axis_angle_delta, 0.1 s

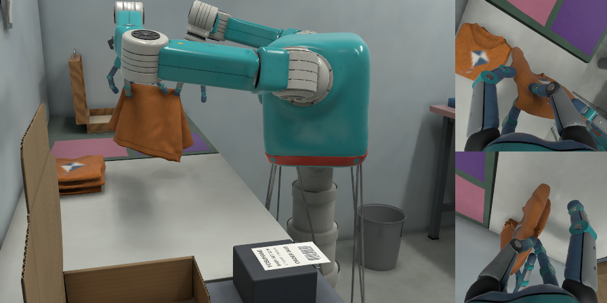R 391 2 251, 32 12 -94, -18 98 6, 0, tips 0 3 122, 75 0 122, 0 11 128, -75 0 122. L 512 54 252, 15 -28 -95, 14 -94 30, 4, tips 0 4 120, 40 0 123, 0 -14 123, -96 0 108. Base. Camera -21 1344 484, 19 -94 -28, -98 -20 0

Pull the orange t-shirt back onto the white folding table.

right position: -1.0 -0.4 -0.8; rotation: -0.79 0.61 -0.04 0.7; thumb: 0.0 2.5 -2.2; middle: 0.0 -4.8 -4.5
left position: -1.0 -0.4 -0.8; rotation: 0.47 0.88 0.03 0.7; gripper: 0.0; thumb: 0.0 -0.8 -0.5; index: 0.1 0.0 0.0; middle: 0.0 1.3 -0.7; ring: 0.1 0.0 0.0
base: 0.0 0.0 0.0
